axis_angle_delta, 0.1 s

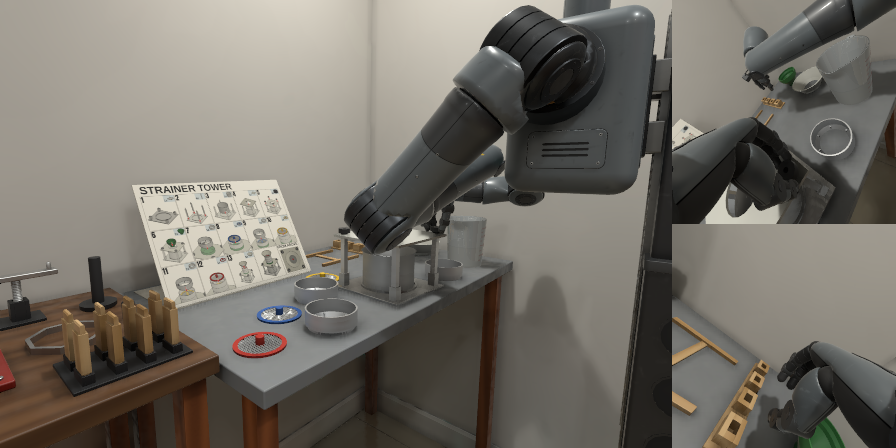R 698 -375 106, 24 -4 -97, 96 -12 24, 38, tips 16 20 123, 26 74 125, 6 74 125, -13 40 66. L 344 -133 160, 0 4 -100, -86 51 2, 25, tips 17 -25 123, 25 -68 125, 6 -66 124, -13 -40 66. Base. Camera -35 775 312, 60 -79 -15, -80 -61 0

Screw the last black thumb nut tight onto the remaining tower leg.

right position: 0.0 0.1 0.0; gripper: 3.7; thumb: 0.0 0.0 0.0; index: 0.0 0.0 0.0; middle: 0.0 0.0 0.0; ring: 0.0 0.0 0.0
left position: 0.0 0.1 0.0; rotation: -0.01 0.05 -1.00 20.9; gripper: 0.8; thumb: 0.1 -1.1 -0.3; index: 0.0 0.5 -0.1; middle: 0.0 0.3 -0.2; ring: 0.0 0.0 -0.3
base: 0.0 0.0 0.0
